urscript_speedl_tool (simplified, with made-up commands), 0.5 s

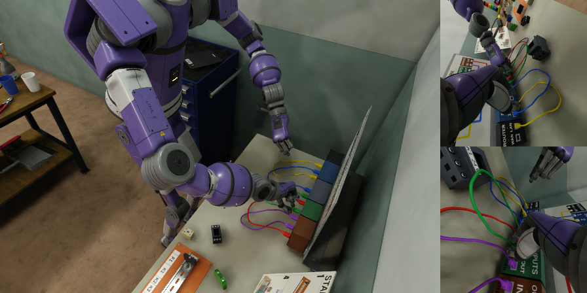R 260 799 522, 50 82 -28, 53 -3 85, 5, tips 16 33 123, 16 60 125, 7 45 63, -10 44 55. L 275 739 737, 55 82 -17, 29 0 96, 6, tips 15 -32 124, 15 -62 125, 7 -44 74, -10 -40 66. Base. Camera 1526, 2 70 71, 100 -2 0

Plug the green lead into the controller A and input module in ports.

right: speedl(in_tool([0.000, 0.000, 0.000, 0.00, 0.00, 0.00]), a=5)
right: rq_move(255)
right: set_thumb([-0.004, 0.008, 0.002])
right: set_index([0.000, -0.006, 0.000])
right: set_middle([-0.002, -0.002, 0.021])
right: set_ring([0.000, -0.007, 0.022])
left: speedl(in_tool([0.000, 0.000, 0.000, 0.00, 0.00, 0.00]), a=5)
left: rq_move(239)
left: set_thumb([0.000, 0.000, 0.000])
left: set_index([0.000, 0.000, 0.000])
left: set_middle([0.000, 0.000, 0.000])
left: set_ring([0.000, 0.000, 0.000])
set_base([0.000, 0.000, 0.000])
